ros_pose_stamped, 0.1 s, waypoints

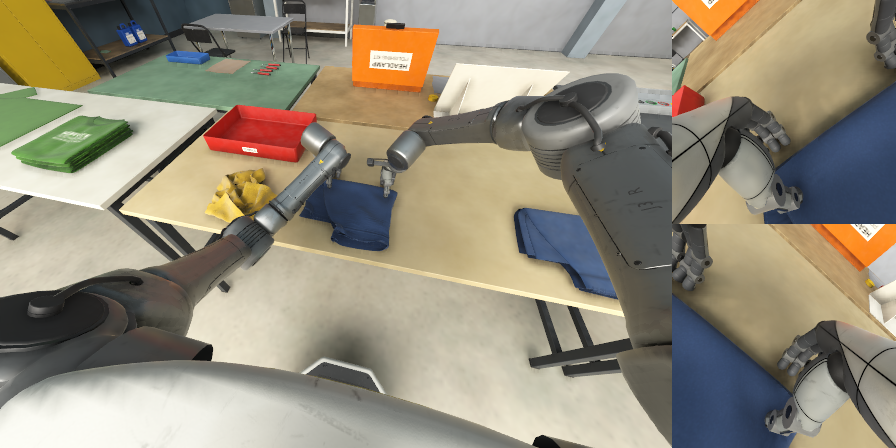R 763 -23 24, -9 -1 -100, 99 9 -9, 55, tips 13 15 134, 25 86 135, 7 87 135, -11 87 131. L 770 172 21, -9 0 -100, -99 7 9, 55, tips 13 -15 134, 25 -86 135, 6 -87 135, -11 -88 131. Base. Head 13 52. Camera 131 17 588, 60 14 -79, 22 -98 0
right_pose: {position: {x: 0.7627, y: -0.0228, z: 0.0241}, orientation: {x: -0.675, y: -0.736, z: 0.034, w: 0.032}}
right_gripper: {position: 0.0552}
right_thumb: {thumb_x: 0.0127, thumb_y: 0.0151, thumb_z: 0.1342}
right_index: {index_x: 0.0248, index_y: 0.0864, index_z: 0.1354}
right_middle: {middle_x: 0.0065, middle_y: 0.0865, middle_z: 0.1352}
right_ring: {ring_x: -0.0112, ring_y: 0.0872, ring_z: 0.1311}
left_pose: {position: {x: 0.7705, y: 0.1716, z: 0.0207}, orientation: {x: 0.681, y: -0.731, z: -0.031, w: 0.031}}
left_gripper: {position: 0.0555}
left_thumb: {thumb_x: 0.0127, thumb_y: -0.0147, thumb_z: 0.1336}
left_index: {index_x: 0.0247, index_y: -0.0863, index_z: 0.1350}
left_middle: {middle_x: 0.0063, middle_y: -0.0865, middle_z: 0.1351}
left_ring: {ring_x: -0.0112, ring_y: -0.0875, ring_z: 0.1311}
base: {forward: 0.0000, left: 0.0000, turn_left: 0.000}
head: {pan: 0.221, tilt: 0.902}

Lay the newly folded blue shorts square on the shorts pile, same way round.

right_pose: {position: {x: 0.7623, y: -0.0229, z: 0.0216}, orientation: {x: -0.677, y: -0.734, z: 0.031, w: 0.030}}
right_gripper: {position: 0.0548}
right_thumb: {thumb_x: 0.0124, thumb_y: 0.0151, thumb_z: 0.1341}
right_index: {index_x: 0.0248, index_y: 0.0866, index_z: 0.1354}
right_ring: {ring_x: -0.0111, ring_y: 0.0874, ring_z: 0.1311}
left_pose: {position: {x: 0.7700, y: 0.1714, z: 0.0147}, orientation: {x: 0.681, y: -0.731, z: -0.034, w: 0.026}}
left_gripper: {position: 0.0552}
left_thumb: {thumb_x: 0.0124, thumb_y: -0.0147, thumb_z: 0.1335}
left_index: {index_x: 0.0246, index_y: -0.0858, index_z: 0.1350}
left_middle: {middle_x: 0.0063, middle_y: -0.0859, middle_z: 0.1351}
left_ring: {ring_x: -0.0111, ring_y: -0.0877, ring_z: 0.1311}
base: {forward: 0.0003, left: 0.0000, turn_left: 0.000}
head: {pan: 0.219, tilt: 0.902}
